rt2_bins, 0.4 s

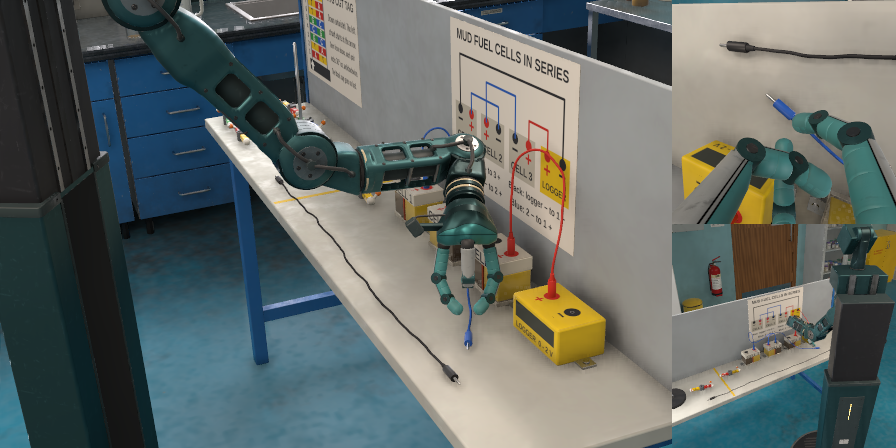R 513 47 51, 5 -43 -90, -10 89 -44, 27, tips 0 30 107, 16 9 152, -16 9 152. Base. Camera 603 -1206 743, -20 89 -40, 98 19 -7

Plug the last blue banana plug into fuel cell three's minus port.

0 129 124 106 128 128 128 208 128 128 128 128 128 128 128 128 128 128 128 128
